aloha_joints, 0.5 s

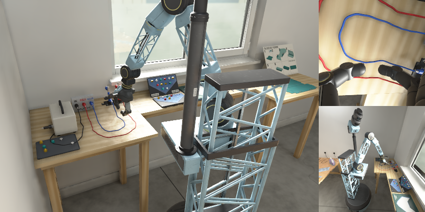R joints -50 21 -10 128 14 13 5, 494 382 80, 24 20 -95, 89 35 30, 25, tips 0 -25 158, 30 123 159, 0 23 160, -30 122 159. Torso joints 478. Base. Camera -785 579 773, 84 -29 -46, -31 -95 3
[-0.877, 0.373, -0.173, 2.239, 0.252, 0.224, 0.094, 0.17, 0.000, -0.025, 0.158, 0.030, 0.123, 0.159, 0.000, 0.023, 0.160, -0.030, 0.122, 0.159, 0.478, 0.000, 0.000, 0.000]

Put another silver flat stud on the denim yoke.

[-1.181, 0.447, -0.296, 2.148, 0.475, 0.274, 0.624, 0.17, 0.000, -0.025, 0.158, 0.030, 0.125, 0.156, 0.000, 0.023, 0.160, -0.030, 0.126, 0.156, 0.478, 0.000, 0.000, 0.000]
